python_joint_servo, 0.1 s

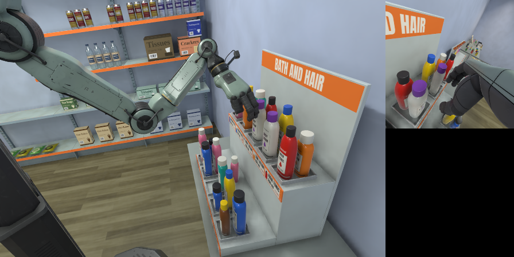R joints 26 34 95 -45 -110 77, 572 -392 405, 20 -18 -96, -52 -85 6, 58, tips 19 17 149, 31 94 150, 8 95 150, -13 48 80. Torso joints 840. Base. Camera -33 -722 748, 60 62 -50, 66 -74 -12
arm.servo_j([0.445, 0.590, 1.665, -0.783, -1.926, 1.343])
arm.gripper.move(0.058)
arm.move_thumb(0.019, 0.017, 0.149)
arm.move_index(0.031, 0.094, 0.150)
arm.move_middle(0.008, 0.095, 0.150)
arm.move_ring(-0.013, 0.048, 0.080)
torso.move(0.840)
base.move(0.000, 0.000, 0.000)

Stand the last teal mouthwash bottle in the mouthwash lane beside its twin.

arm.servo_j([0.408, 0.695, 1.565, -0.777, -1.932, 1.347])
arm.move_thumb(0.020, 0.017, 0.149)
base.move(0.000, 0.000, -0.001)
